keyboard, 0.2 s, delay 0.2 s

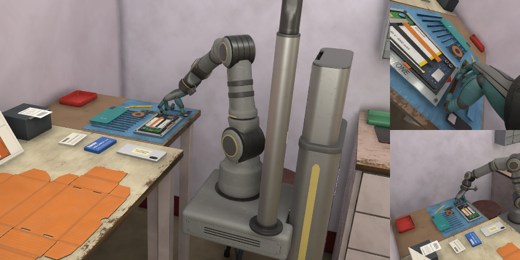R -68 581 1497, 0 100 -3, -95 1 30, 25, tips 13 14 91, 13 65 91, 6 37 56. Base. Camera 581, 1 39 92, 100 -3 0

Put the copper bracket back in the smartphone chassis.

> r4 s1 x15
